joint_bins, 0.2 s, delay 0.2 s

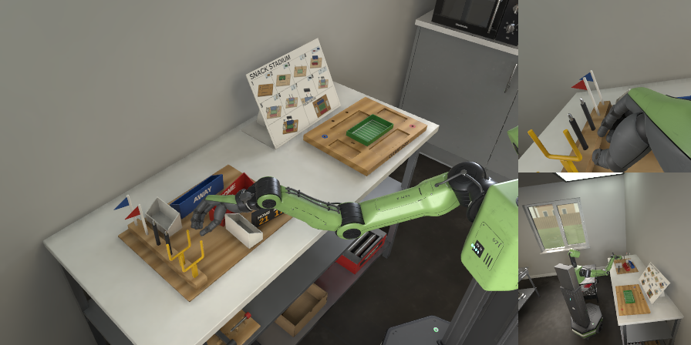R joints 57 17 70 -67 71, 789 -334 975, 70 31 -65, 45 -89 6, 18, tips 15 30 124, 21 64 125, 4 63 125, -13 64 122. Torso joints 546. Base. Camera 875 536 1917, -22 -73 -65, -96 29 0

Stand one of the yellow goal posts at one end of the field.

127 128 128 129 129 50 128 128 128 128 128 128 128 128 128 128 128 128 128 128 128 128
